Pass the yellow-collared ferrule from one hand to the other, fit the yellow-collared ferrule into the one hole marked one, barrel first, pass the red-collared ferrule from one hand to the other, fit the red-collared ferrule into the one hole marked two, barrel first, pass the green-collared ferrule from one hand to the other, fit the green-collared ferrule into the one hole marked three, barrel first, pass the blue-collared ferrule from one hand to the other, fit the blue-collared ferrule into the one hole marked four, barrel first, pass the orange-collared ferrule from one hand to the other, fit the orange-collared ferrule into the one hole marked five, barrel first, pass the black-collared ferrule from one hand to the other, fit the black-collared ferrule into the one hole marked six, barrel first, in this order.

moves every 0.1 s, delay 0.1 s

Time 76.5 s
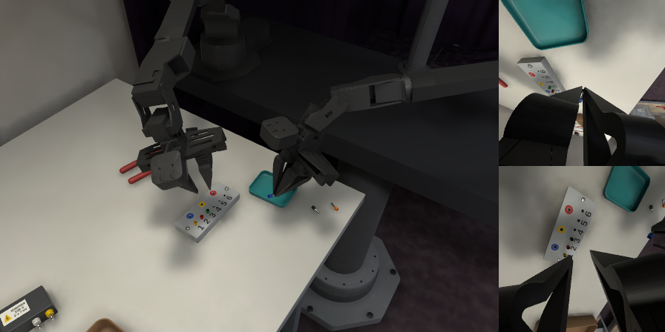C546 R481635367535593494593465509023 L513639365449584481552513416003

R501472497500493478500 L460469501488509519500
R501472498500493477500 L460468502488508519500
R501471498500493477500 L460468503488508519500
R502472499499493477500 L462472501490507516500
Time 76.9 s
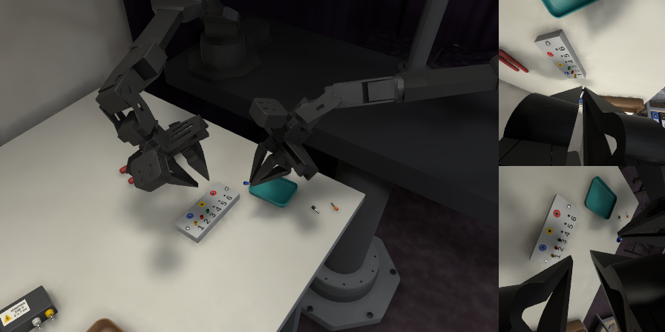C546 R481629367558582501581443514023 L502633364434571476542509410003

R503473500499493477500 L467478499
R505475501497494481500 L475483497
R510478502496495487500 L485485496499501504500
R512482502495496492500
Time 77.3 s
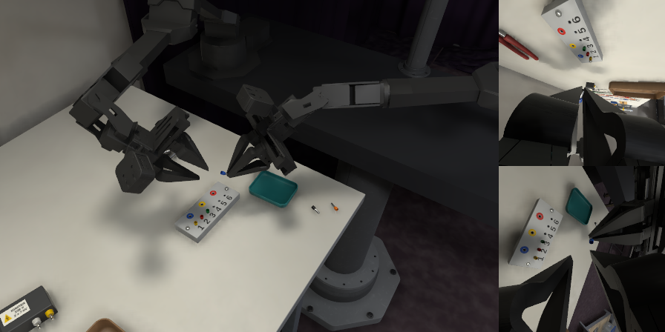C546 R482623367575566506564426518023 L493630365426563476536506407003

R511486501
hold
hold
L497487498
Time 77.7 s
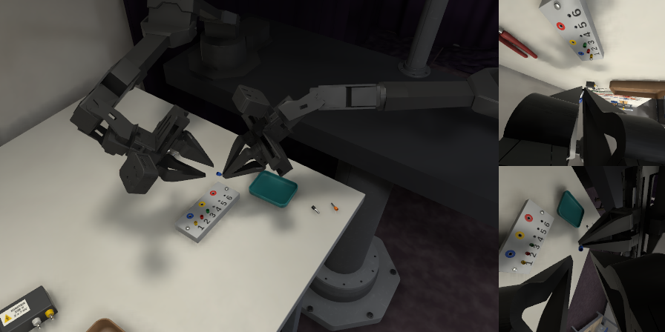C546 R484623368578562507560423520023 L492630364426563476536507407003

R502484499
hold
hold
hold
R506486500495500500497
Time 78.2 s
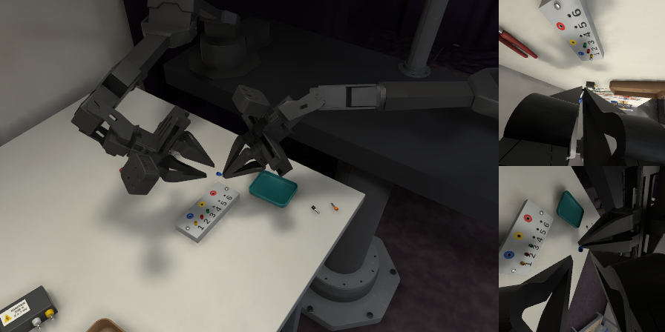C546 R484624368578562507560422520023 L492630364426563476536507407003

R510488500
R512487501495500501500
R512485501
R510483501
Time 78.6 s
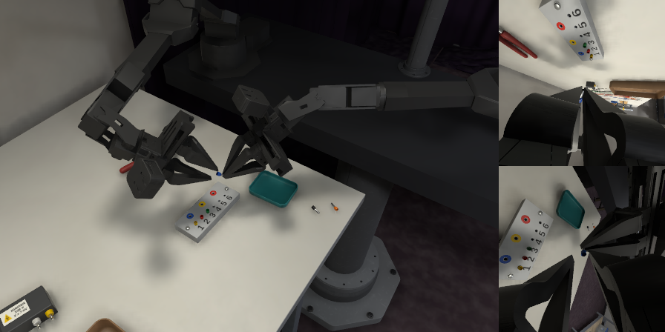C546 R487627368578562507560422520020 L492630364426563476536507407003

R507482500495500501496
hold
hold
hold
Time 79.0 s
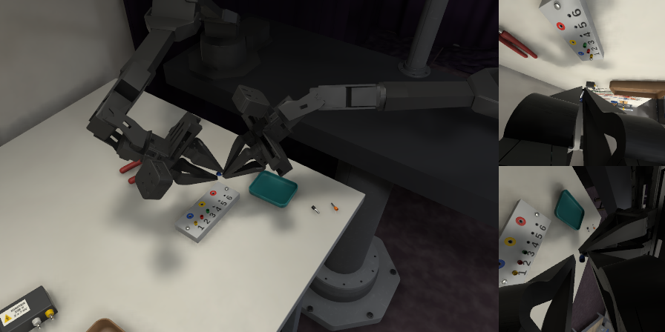C546 R489628369578562507560422519016 L492630364426563476536507407003

R501479498495499501484
hold
hold
hold
L497487498
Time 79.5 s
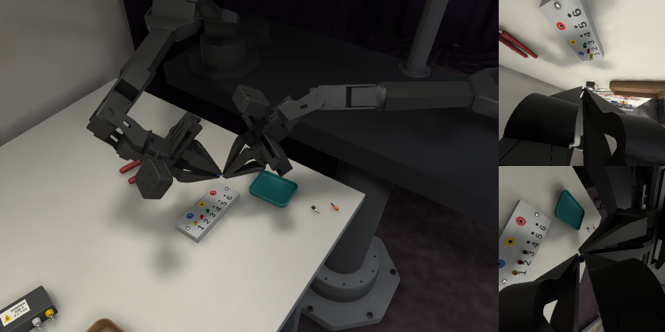C546 R488627369578562507560422520005 L492630364426563476536507407003

hold
hold
L497487498500500502513
hold
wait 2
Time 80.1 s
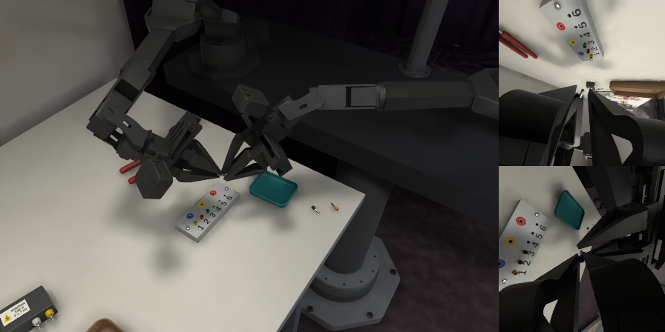C546 R488627369578562507560422520005 L492630364426563476536507407016

R498481498496500502500 L502480500500499504500
R492484496497501504500 L512467504501499505500
R489485496497502508500 L522461509504496504500
R489485497495504514500 L527454513509493503500
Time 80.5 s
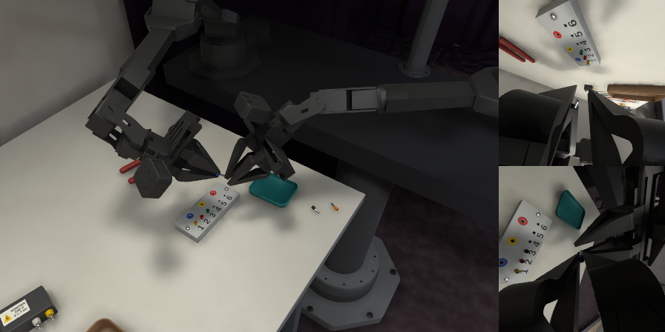C546 R487627369576565507563424519005 L496632364428565475539508408016

R492489498494506519500 L527462516513489500511
R496488499492507522500 L527477514515487497500
R500489500492507523500 L525483511516485495500
R501493501493507522500 L523483508516484495500
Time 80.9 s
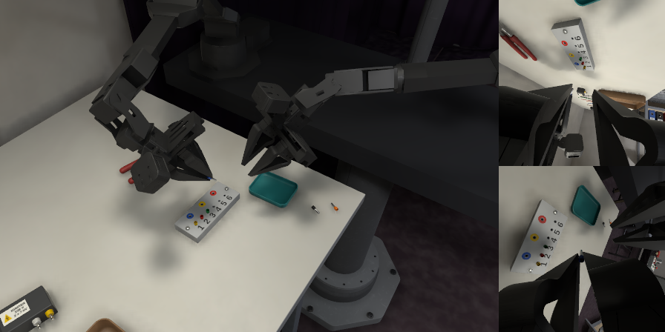C546 R484630369561579501578440515005 L505630369436573476552518417027

R500496501493507522500 L520481508516484496500
R498496501492507522500 L518479508515483497500
R497496500491507522500 L517483508514483497500
R498496500491507522500 L518492509513482495500
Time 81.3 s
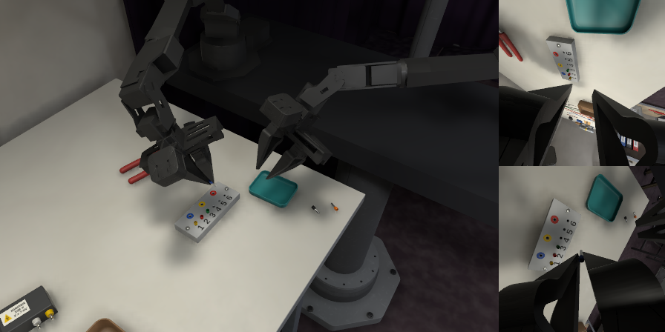C546 R484635370540591494591461510005 L512634370448582477570525433027

R498497500491508522500 L518496509512482494500
R498498499491508522500 L518498509512481493500
R498500499490507522500 L518499508511481493500
R497502498490506521500 L518500508510481493500
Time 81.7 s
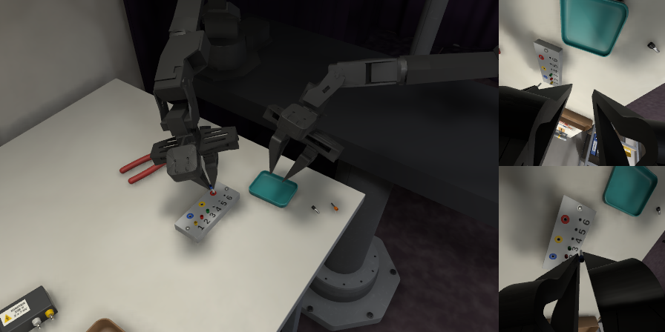C546 R484641371516598487599484502005 L519637372462590479585525453027

R498506498491505517500 L518501509509481493500
R499512498494503511500 L518501509508480493500
R499511498496501505500 L518501509507480492500
R499505498498500502500 L518501509507480492500
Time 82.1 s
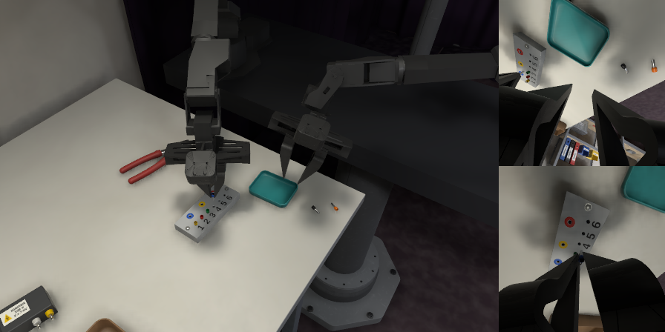C546 R483647372501598481600499498005 L526640374476595480595519477027

L518501508506480492500
L518501508505479492500
R500497498 L518501508504479492500
L518500509503479492500
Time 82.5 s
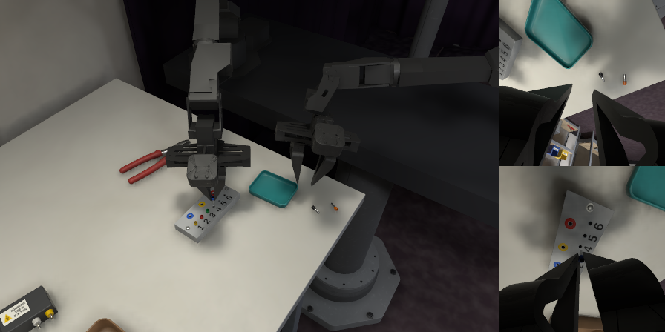C546 R483649372501598482600499499005 L533643376492598482600509502027

L519500508502479492500
L519501508501479492500
L519502507500479492500
L518503506500479492500
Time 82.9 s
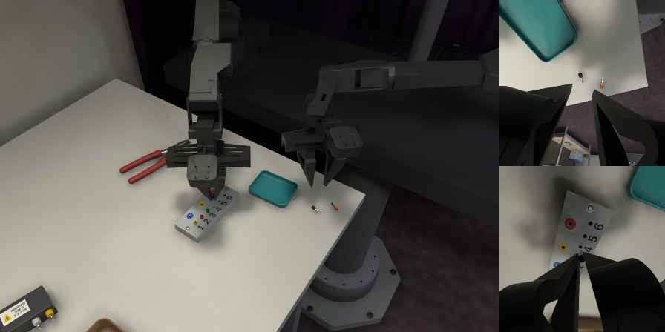C546 R483649372501598482600499498005 L540646378507598483596498527027

L517506505499481492500
L515512502499485494500
L510511500499490496500
L506507499
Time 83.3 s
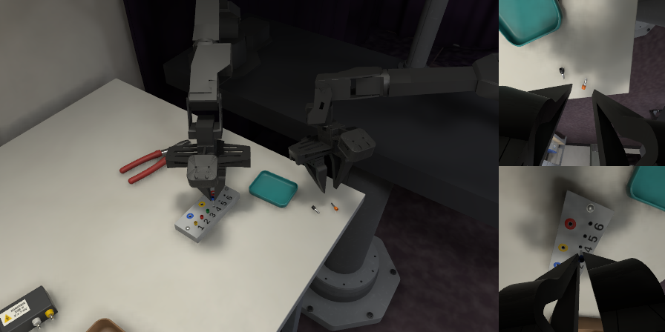C546 R483649372501598482600499498005 L546651379519597484589490545027

hold
hold
hold
hold
R499498498 L500501494500500501491
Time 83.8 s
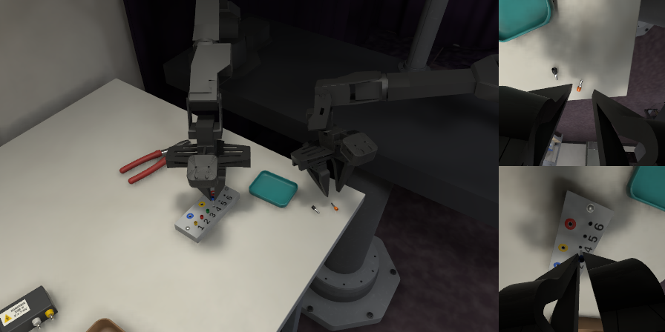C546 R483649372501598482600499498005 L547652379520597484588489546027

R499500499 L501507490
R499501499 L501510489
R499501499 L499510490500499502500
R499501498 L498507493
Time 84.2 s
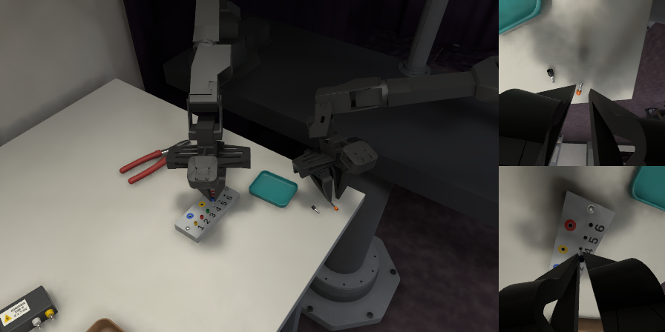C546 R483650372501598482600499498005 L548656377521597485588489546018

R498501498 L498505496
R498501498 L499504497
R498500498 L500503498500500500495
R499500498 L500503498
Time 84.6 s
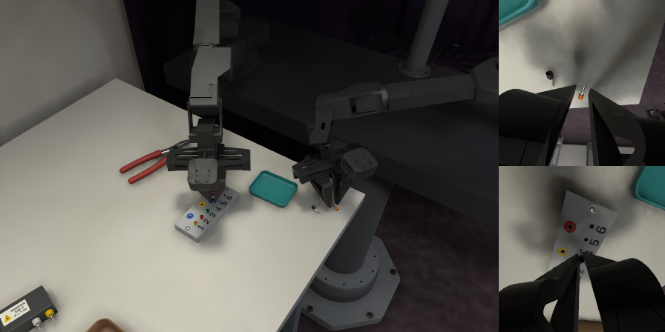C546 R483651372501598482600499498005 L547658376520597484588490546015

R500499498 L500503498500500499485
R500499499
R499500500500500500500
R498500500
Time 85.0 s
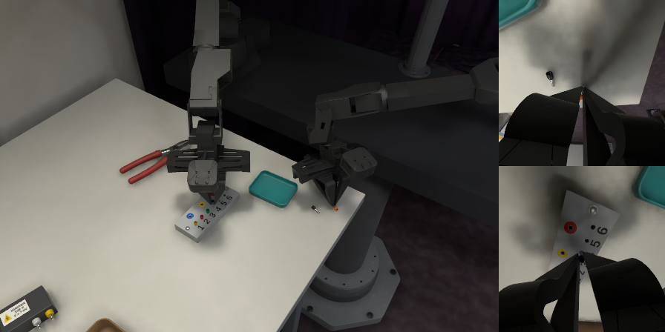C546 R483652372501598482600499498005 L547658376520597484588489546002

R497501499
R498500498499500500500
R499500497
R499500497
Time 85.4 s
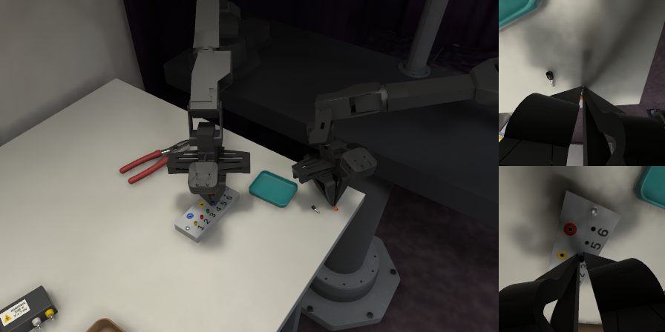C546 R483653372501598482600499498005 L547658376520597484588489546002

R499500498499500500500
R499499498
R498499499
R498499499
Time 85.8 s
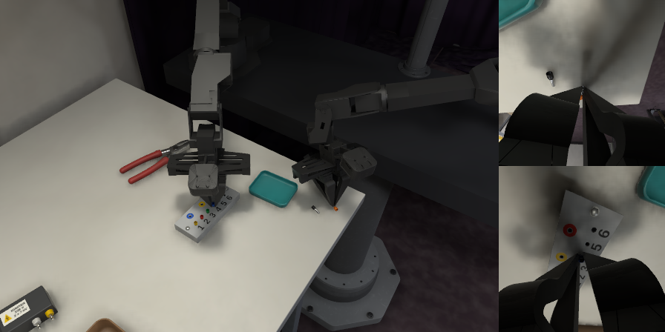C546 R483654372501598482600499499005 L547658376520597484588489546002

hold
hold
R498499499500500500510
R498499499500500500508
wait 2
